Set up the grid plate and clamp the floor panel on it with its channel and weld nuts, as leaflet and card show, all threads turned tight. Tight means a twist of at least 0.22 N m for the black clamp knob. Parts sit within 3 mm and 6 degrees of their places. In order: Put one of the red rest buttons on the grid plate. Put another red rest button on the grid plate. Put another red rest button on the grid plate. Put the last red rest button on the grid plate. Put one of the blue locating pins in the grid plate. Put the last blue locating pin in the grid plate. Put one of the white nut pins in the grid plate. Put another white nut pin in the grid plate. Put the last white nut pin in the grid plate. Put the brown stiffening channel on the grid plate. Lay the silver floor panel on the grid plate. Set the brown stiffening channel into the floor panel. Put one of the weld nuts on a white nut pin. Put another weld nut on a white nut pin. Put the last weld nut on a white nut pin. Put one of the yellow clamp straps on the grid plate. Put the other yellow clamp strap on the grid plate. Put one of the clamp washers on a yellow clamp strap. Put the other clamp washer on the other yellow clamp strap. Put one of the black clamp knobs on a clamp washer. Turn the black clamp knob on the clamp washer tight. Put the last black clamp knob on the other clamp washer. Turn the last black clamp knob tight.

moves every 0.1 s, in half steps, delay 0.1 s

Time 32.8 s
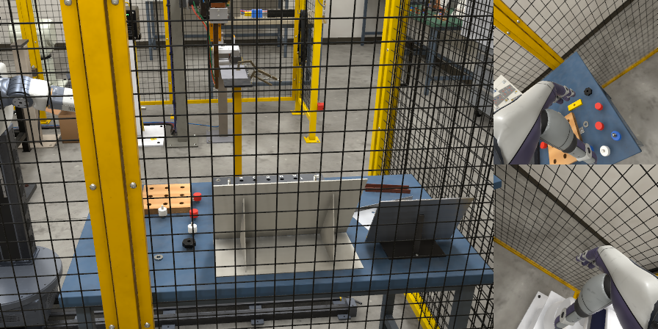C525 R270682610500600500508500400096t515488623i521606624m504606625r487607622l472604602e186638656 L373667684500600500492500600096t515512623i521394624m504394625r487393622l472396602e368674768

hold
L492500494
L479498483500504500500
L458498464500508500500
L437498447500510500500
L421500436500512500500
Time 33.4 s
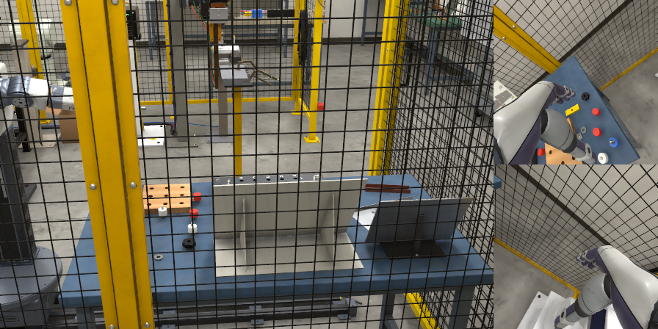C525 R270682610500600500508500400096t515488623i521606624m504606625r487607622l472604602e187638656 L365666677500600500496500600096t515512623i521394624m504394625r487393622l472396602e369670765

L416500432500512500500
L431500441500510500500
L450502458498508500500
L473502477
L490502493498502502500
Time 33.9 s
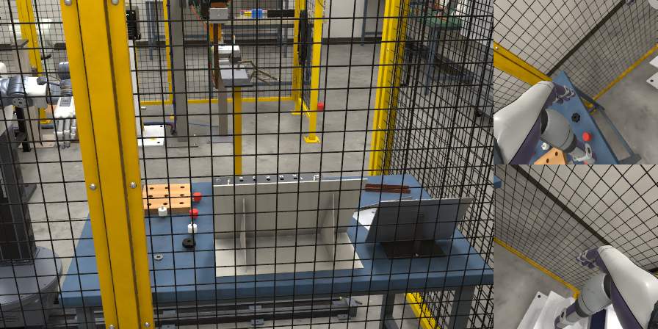C525 R270682610500600500508500400096t515488623i521606624m504606625r487607622l472604602e187638656 L350667665501600500504500600096t515512623i521394624m504394625r487393622l472396602e372659757

hold
hold
hold
R500496500 L500496500
R500488500e500488500 L500488500e500484500
R500476500e500474500 L500476500e500470502
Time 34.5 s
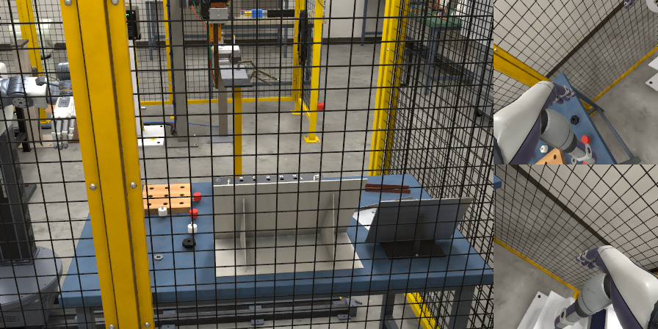C525 R270681610500600500508500400096t515488623i521606624m504606625r487607622l472604602e187638656 L350667665500600500505500600096t515512623i521394624m504394625r487393622l472396602e372659757

R500464500e500464500 L500464500e500460500
R500454500e500458500 L500452502e500458496
R500444500e500450500 L500444500e502450494
R500446500e500448500 L500446500e500448496
R500448500e500450500 L500450500e500450498
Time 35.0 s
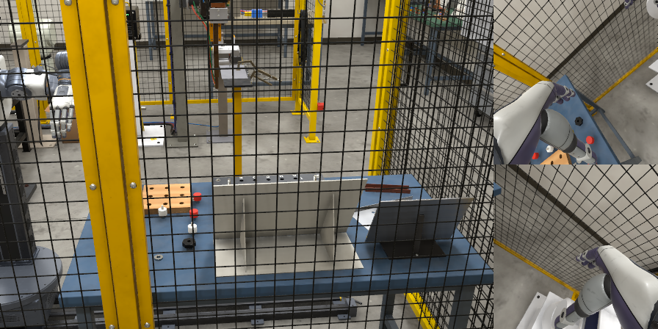C525 R270671610500600500508500400096t515488623i521606624m504606625r487607622l472604602e187629656 L350656665500600500505500600096t515512623i521394624m504394625r487393622l472396602e372649757

R500454500e500452500 L500454500e500452500
R500456500e500454500 L500456500e500454500
R500456500e500456500 L500456500e500454500
R500456500e500456500 L500454500e500456498
R500456500e500456500 L500456500e500454498
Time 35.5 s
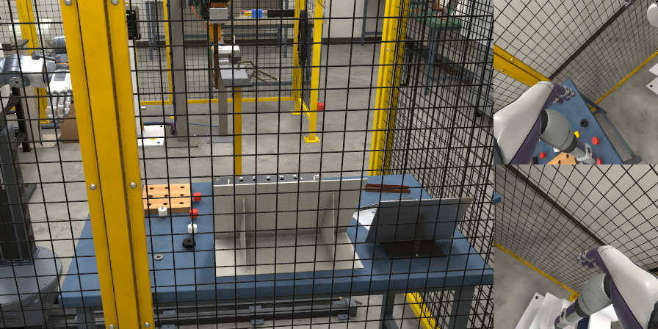C525 R270658610500600500508500400096t515488623i521606624m504606625r487607622l472604602e187614656 L350643665500600500505500600096t515512623i521394624m504394625r487393622l472396602e372635757

R500456500e500456500 L500456500e500456500
R500458500e500458500 L500460500e500456500
R500460500e500460500 L500460500e500460500
R500462500e500460500 L500462500e500460500
R500462500e500460500 L500460500e500460500
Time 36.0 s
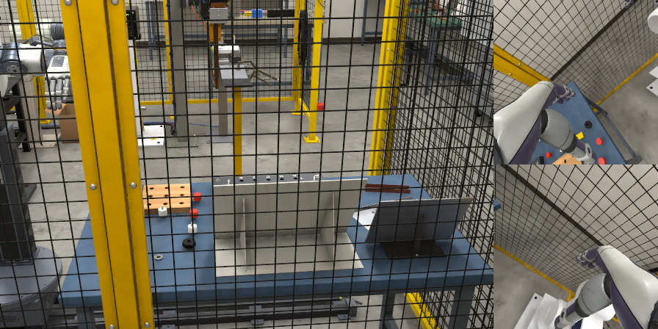C525 R270648610500600500508500400096t515488623i521606624m504606625r487607622l472604602e187605656 L350633665500600500505500600096t515512623i521394624m504394625r487393622l472396602e372626757

R500460500e500460500 L500462500e500460500
R500462500e500462500 L500462500e500462500
R500470500e500466498 L500470500e500466502
R500482500e498476498 L500482500e498474504
Le500488504
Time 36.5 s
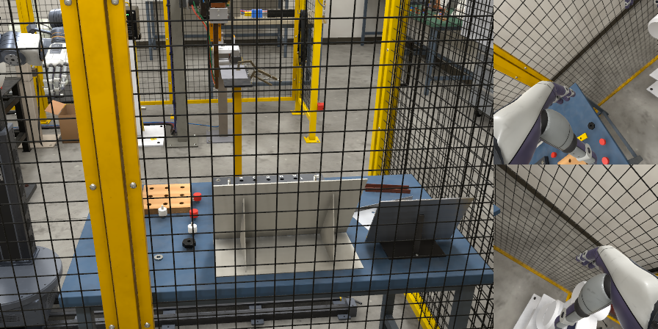C525 R270638610500600500508500400096t515488623i521606624m504606625r487607622l472604602e187594656 L350623665500600500505500600096t515512623i521394624m504394625r487393622l472396602e372615757

Re500500500 Le500498500
hold
hold
hold
hold
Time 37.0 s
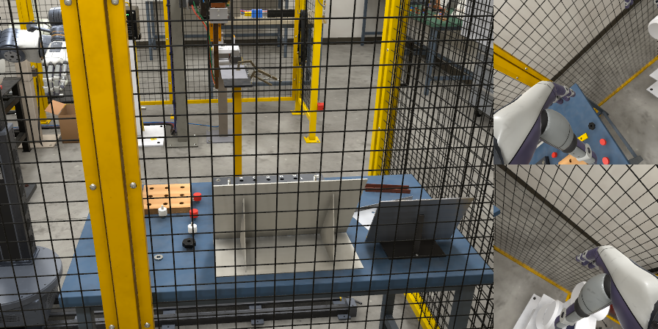C525 R270637610500600500508500400096t515488623i521606624m504606625r487607622l472604602e187594656 L350623664500600500505500600096t515512623i521394624m504394625r487393622l472396602e372614757

B500503500
B500508501
B500513502
B500518502
B500523502
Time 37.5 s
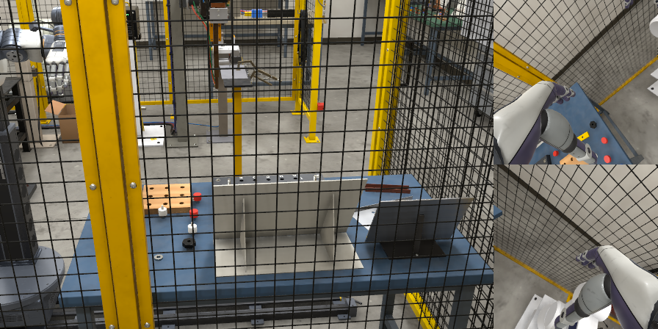C525 R275637610500600500508500400096t515488623i521606624m504606625r487607622l472604602e192594656 L354622665500600500504500600096t515512623i521394624m504394625r487393622l472396602e377614758

B500527503
B500531504
B501536504
B501541504
B501545504
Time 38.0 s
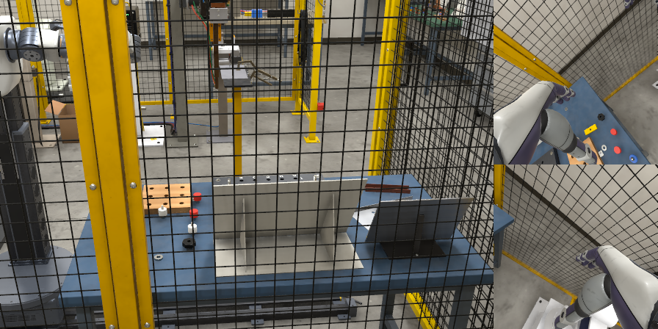C525 R291637612500600500510500400096t515488623i521606624m504606625r487607622l472604602e205594657 L370622668500600500503500600096t515512623i521394624m504394625r487393622l472396602e389614761

B501548505
B501552506
B501556506
B502559506
B502562507
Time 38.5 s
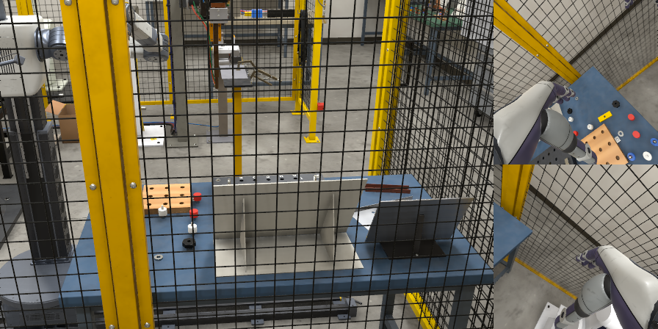C525 R323637615500600500512500401096t515488623i521606624m504606625r487607622l472604602e239594658 L402622673500600500501500600096t515512623i521394624m504394625r487393622l472396602e421614766

B502565508
B503569508
B504571507
B504572507
B505574508
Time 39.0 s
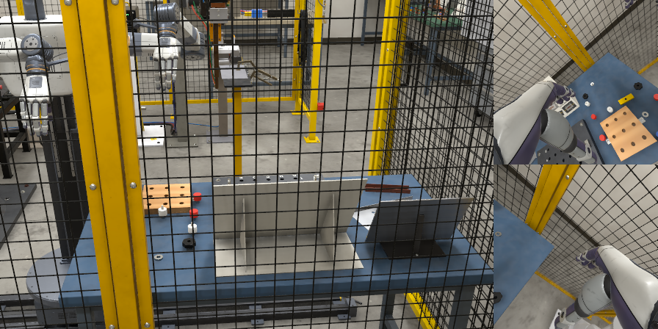C525 R363637619500600500514500401096t515488623i521606624m504606625r487607622l472604602e277594660 L440622679500600500498500600096t515512623i521394624m504394625r487393622l472396602e456614773

B505576509
B505577509
B506578508
B507578508
B507579508
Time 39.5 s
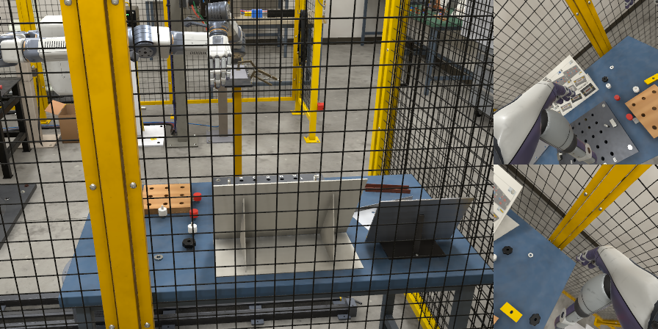C525 R403637624500600500517500401096t515488623i521606624m504606625r487607622l472604602e312594662 L478622685500600500496500600096t515512623i521394624m504394625r487393622l472396602e488614779

B508579509
B509579509
B508578509
B508577508
B510576508
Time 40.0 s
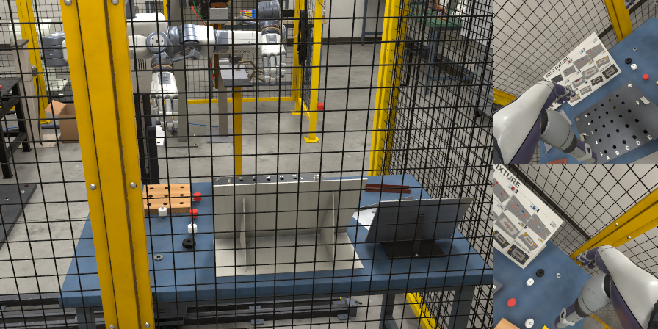C525 R453637629500600500520500402096t515488623i521606624m504606625r487607622l472604602e365594664 L526623693500600500492500600096t515512623i521394624m504394625r487393622l472396602e536614788

B510575508
B510574508
B510571508
B510569508
B510566507
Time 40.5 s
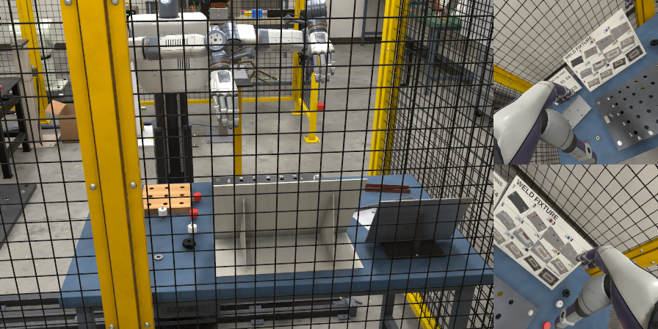C525 R491638633500600500523500403096t515488623i521606624m504606625r487607622l472604602e398594666 L562623699500600500490500599096t515512623i521394624m504394625r487393622l472396602e566614794

B510563507
B510561507
B510557506
B509554506
B508550506
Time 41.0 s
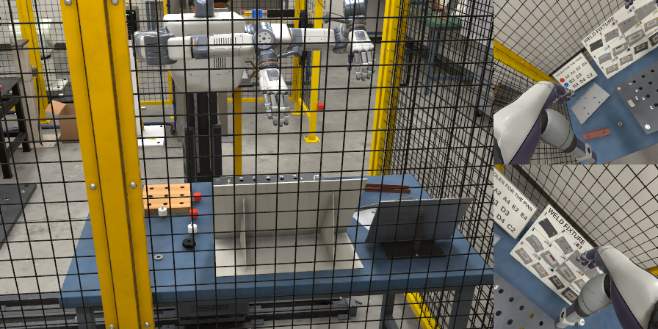C525 R526637637500600500525500403096t515488623i521606624m504606625r487607622l472604602e433594668 L596623705500600500487500599096t515512623i521394624m504394625r487393622l472396602e598614800

L498498502 B509546505
B508542504
B507538504
B507534504
B506529503
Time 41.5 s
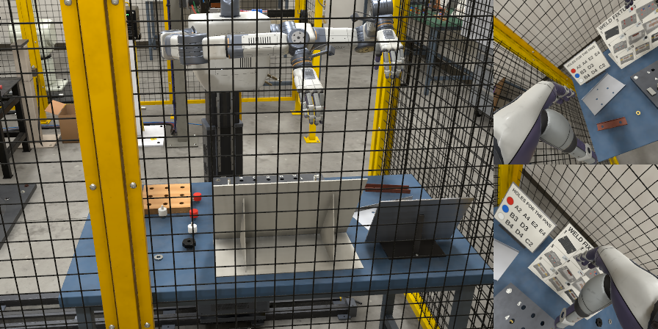C525 R553637640500600500527500404096t515488623i521606624m504606625r487607622l472604602e463594669 L621623709500600500486500599096t515512623i521394624m504394625r487393622l472396602e625615805

B504525503
B504520502
B504515502
B502511501
B501506501
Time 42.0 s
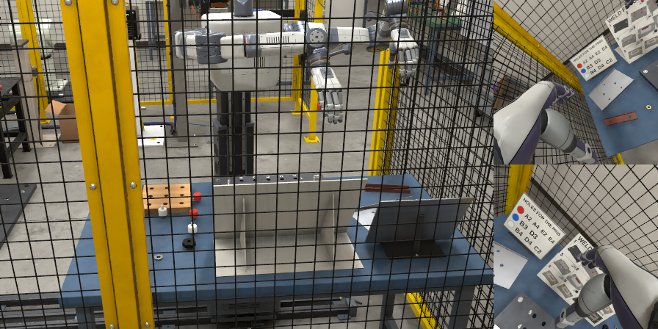C525 R564637642500600500528500404096t515488623i521606624m504606625r487607622l472604602e473594670 L632623711500600500485500599096t515512623i521394624m504394625r487393622l472396602e635615807

hold
hold
hold
hold
hold
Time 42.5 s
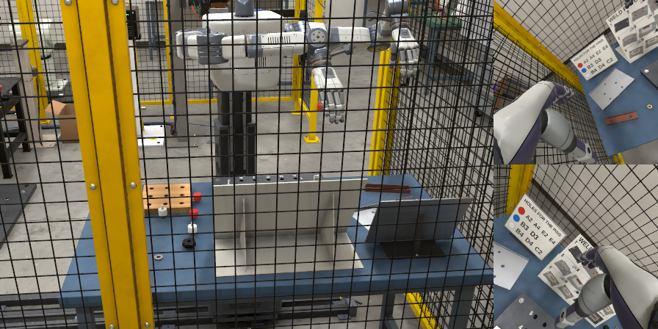C525 R564637642500600500528500404096t515488623i521606624m504606625r487607622l472604602e474594670 L632622711500600500485500599096t515512623i521394624m504394625r487393622l472396602e635615807

hold
Rm500499500
Ri498500500m500488501r500494501l500499500
Ri496500500m500457488r500467498l502482507
Ri495500500m502442464r502438474l505451500
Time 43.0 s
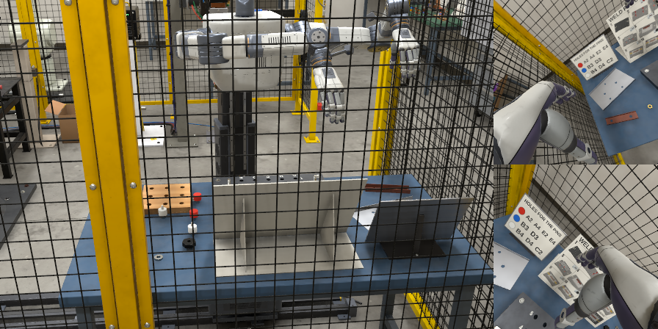C525 R564637642500600500528500404095t515488623i519606624m504590625r487597623l472600604e474594670 L632622711500600500485500599096t515512623i521394624m504394625r487393622l472396602e635615807

Rm502455454r502444453l507437475
Ri498500500m502479464r503468451l505454453
Rr502492471l503482460
Rm500498493l500499479
Rm500499496r500500498l501500496
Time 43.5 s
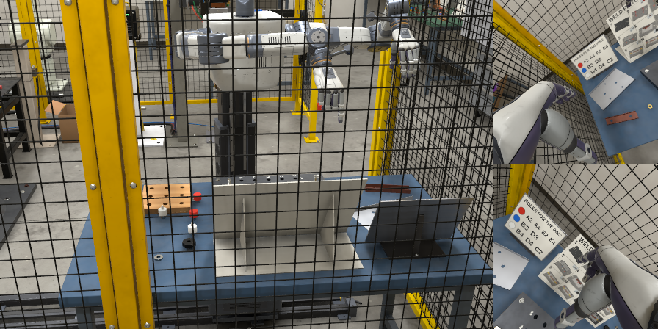C525 R565637642500600500528500404072t515488623i516605624m506544578r490540571l478538564e474594670 L632622711500600500485500599096t515512623i521394624m504394625r487393622l472396602e635615807

Rr500501496l501501497
R502504504504500498500
R509510514510500494500r500500498
R515516523517498489500r500500499
R520522533523498483500
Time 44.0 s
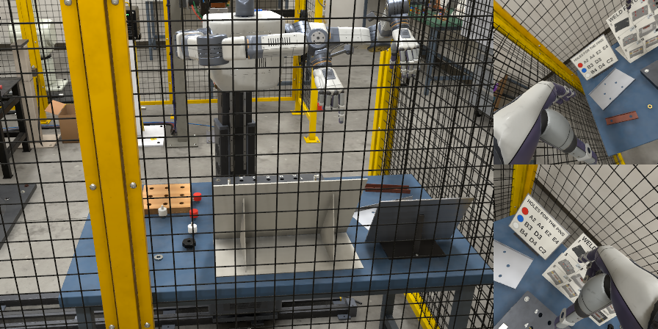C525 R566639645504600507529505404072t515488623i516605624m506543575r490540567l479539560e474596670 L632622711500600500485500599096t515512623i521394624m504394625r487393622l472396602e635615807

R524524543531500478500
R529526553539500472500e490534493
R535520564548502468500
R536512570556504463500
R538500576564506459500e478562493
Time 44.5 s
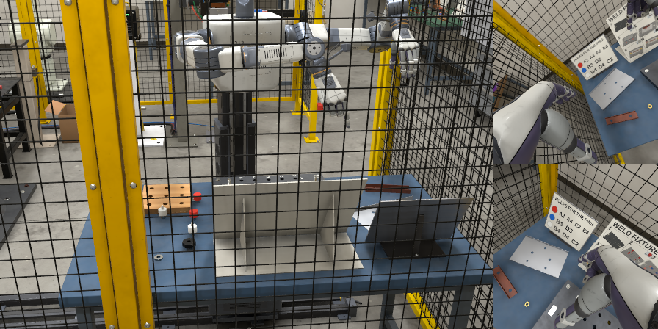C525 R575644661529586542532532411072t515488623i516605624m506543575r490540567l479539560e471607668 L632622711500600500485500599096t515512623i521394624m504394625r487393622l472396602e635615806

R536488572570510456500e474564495
R531468569578512454500e472572499
R525452557586516452500e470584504
R516432539594520449500e466586508
R501420514602524451500
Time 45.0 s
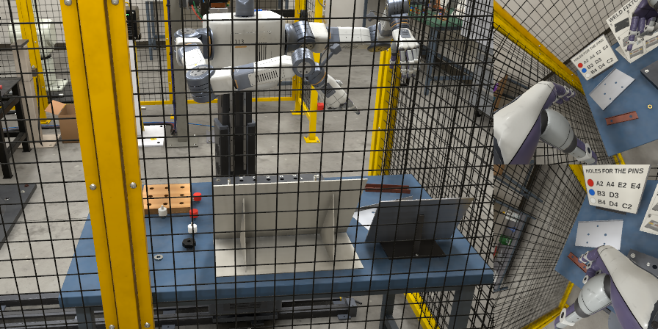C525 R584632678561522576545570444072t515488623i516605624m506543575r490540566l479539560e464626668 L632622711500600500485500599096t515512623i521394624m504394625r487393622l472396602e635615807

R485410483608528451500
R465410450614532450500e453600528
R444418415620532452500e450596535
R418436382624532452500e446596545
R392464353628534452500e445600555
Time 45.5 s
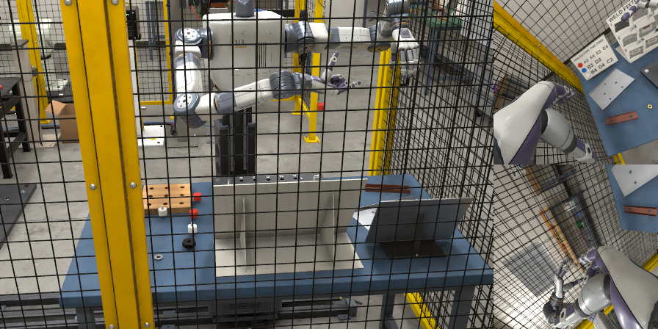C525 R576609665568439539567574500072t515488623i516605624m506543575r490540566l479539560e455645673 L632622711500600500485500599096t515512623i521394624m504394625r487393622l472396602e635615807

R370500336628534454500e443596563
R347540325630532451500e440590573
R329578330630532451500
R314620343630532449500
R303652370628532448500
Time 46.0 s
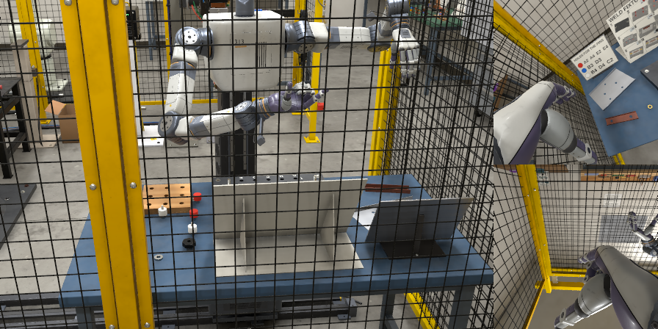C525 R533620615529437428595508531072t515488623i516605624m506543575r490540566l479539560e436671693 L632622711500600500485500599096t515512623i521394624m504394625r487393622l472396602e635614807

R297678402626532448500
R295692438620532448500
R296698472613534446500e433538602
R294698504611538446500e437530603
R300684536606538451500e439518601
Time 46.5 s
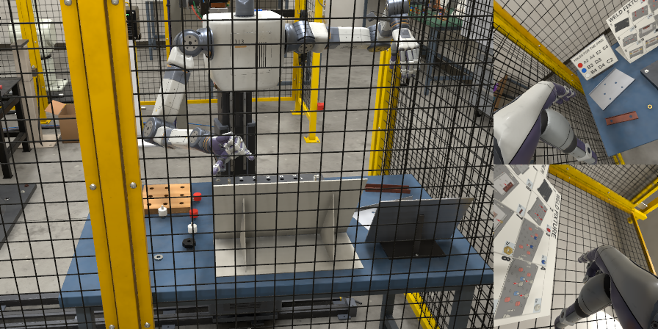C525 R484666599496521402589455487072t515488623i516605624m506543575r490540566l479539560e420680713 L632622711500600500485500599096t515512623i521394624m504394625r487393622l472396602e635615807

R305662564598538453500e437506597
R310638582590540457500e441496593
R320598585576538468500e448490577
R328562577561536479500e457486560
R339532564547532488500e466486546
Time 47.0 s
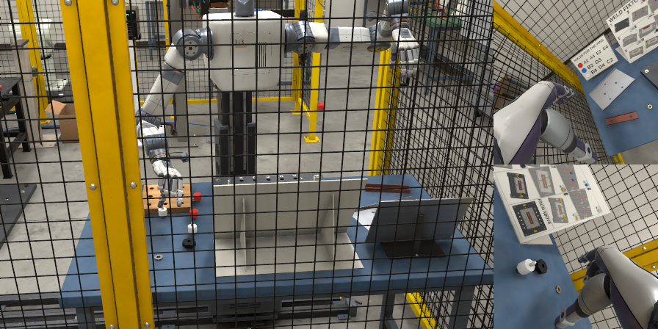C525 R431704620491588453554465424072t515488623i516605624m506543575r490540566l479539560e402680739 L632622711500600500485500599096t515512623i521394624m504394625r487393622l472396602e635615807

R353512557538526492500e472484533
R365500557534522494500e475484527
R379490560530520494500e475484525
R391484562526518493500e477484523
R403480561522514493500e477484523
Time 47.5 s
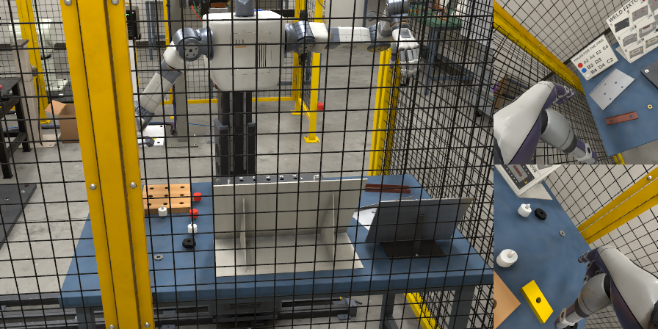C525 R398704637491598481536485408072t515488623i516605624m506543575r490540566l479539560e395676747 L632622711500600500485500599096t515512623i521394624m504394625r487393622l472396602e635615807

R419478556520512493500e481484519
R431478552518510493500e481486515
R440476547516508493500e483486515
R452476542512506493500e485488513
R462478538510504496500e489488513
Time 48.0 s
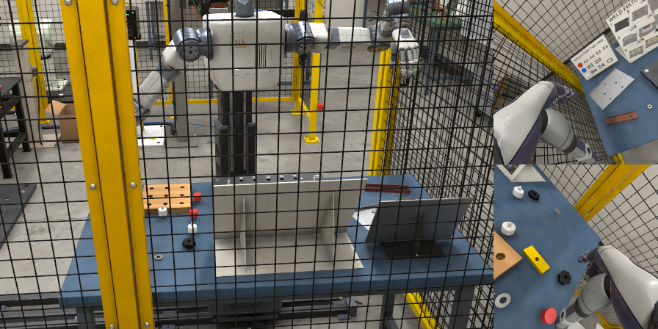C525 R382699649496600494528496404072t515488623i516606624m506543575r490540566l479539560e391673751 L632622711500600500485500599096t515512623i521394624m504394625r487393622l472396602e635615807

R468482532508504496500
R475484525506502496500
R483490519504502498500
R491494510
R496498504502500500500
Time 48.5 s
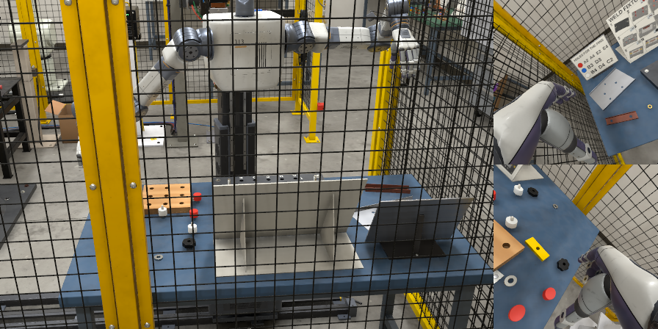C525 R375695657500600499525499403072t515488623i516605624m506543575r490540566l479539560e389670754 L632622711500600500485500599096t515512623i521394624m504394625r487393622l472396602e635615807

hold
hold
R500514498t500502501i500498501
R500532500t500512501i499489501
R500560500
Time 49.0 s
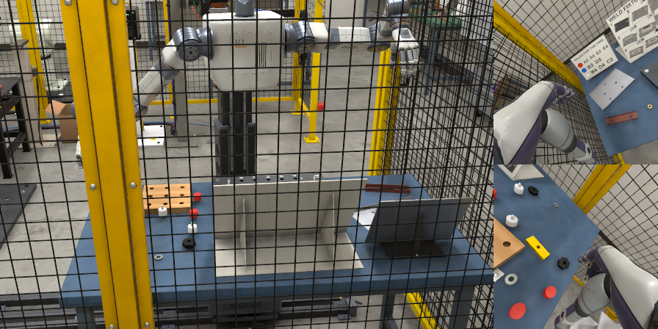C525 R375697657500600500526500403070t515489623i516604624m506543575r490540566l479539560e389670754 L632622711500600500485500599096t515512623i521394624m504394625r487393622l472396602e635615807

R500578500t500513501i500486501
R500570500i500487500
R500550500t500505498i500487500
R500524500t500509500i500489500
R500510500t500511500i500488500
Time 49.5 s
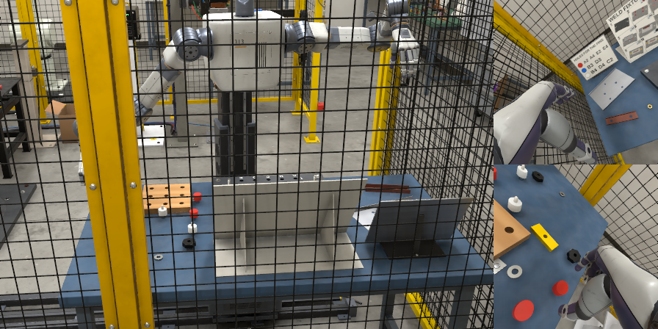C525 R375713657500600500526500403041t515506624i515581625m506543575r490540566l479539560e393674755 L632622711500600500485500599096t515512623i521394624m504394625r487393622l472396602e635614807

Rt500512500i500495500
Rt500510500i500495500
Rt500504500i500499500
Rt500504499i501490498m500501499r500500499l500500499
Rt501514497i502480496m500500497r500500497l500500497
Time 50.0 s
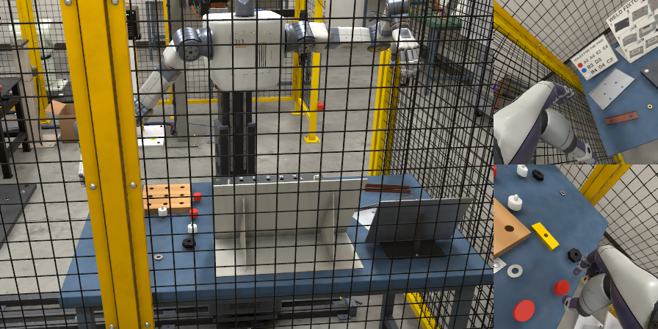C525 R375713657500600500525500403025t515518624i515573625m506543574r490540566l479539560e393674755 L632622711500600500485500599096t515512623i521394624m504394625r487393622l472396602e635614807

Rt500503500i500499500m500501500r500500499l500500499
R502502502t500508499i500496500m501500500
R506506506t499495501i498511502m500500502r500500502l500500502
R508514508i499506501r500500501l500500501
R506526506
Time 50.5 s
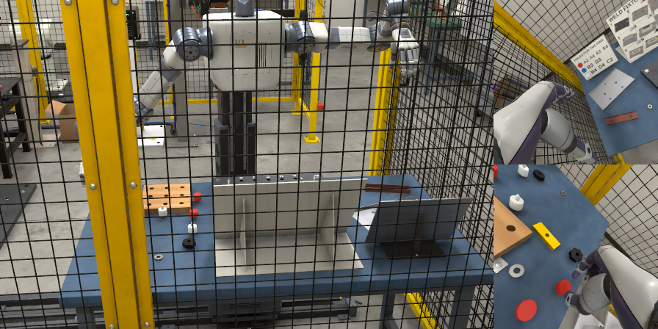C525 R376714658500600500526500403018t515524624i515570625m506543574r490540566l479539560e394675756 L632622711500600500485500599096t515512623i521394624m504394625r487393622l472396602e635615807

R502532502
R500530500
R500522500
hold
R500502500
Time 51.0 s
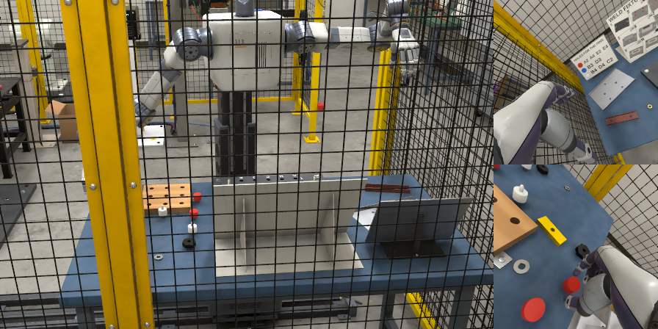C525 R376720658500600500525500403021t515522624i515572625m506543574r490540566l479539560e396676757 L632622711500600500485500599096t515512623i521394624m504394625r487393622l472396602e635615807

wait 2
Rt500505500i500495500
hold
Ri500495500
Rt500504500i500494500
hold
